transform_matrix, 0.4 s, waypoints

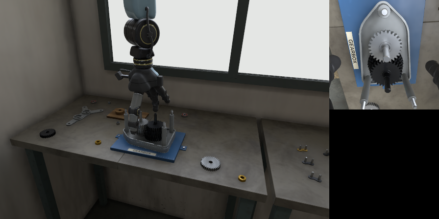R 530 273 111, 3 1 -100, 88 48 3, 137, tips 0 -82 176, 30 124 157, 0 78 178, -30 125 157. Camera 147 -300 463, 57 70 -43, 78 -63 1
matrix: -0.476 0.879 0.030 0.530 0.880 0.476 0.008 0.273 -0.007 0.030 -1.000 0.111; gripper: 0.137; thumb: 0.000 -0.082 0.176; index: 0.030 0.124 0.157; middle: 0.000 0.078 0.178; ring: -0.030 0.125 0.157

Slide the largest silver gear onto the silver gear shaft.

matrix: -0.490 0.871 0.027 0.543 0.872 0.490 0.009 0.238 -0.005 0.028 -1.000 0.145; gripper: 0.111; thumb: 0.000 -0.070 0.176; index: 0.030 0.125 0.157; middle: 0.000 0.061 0.178
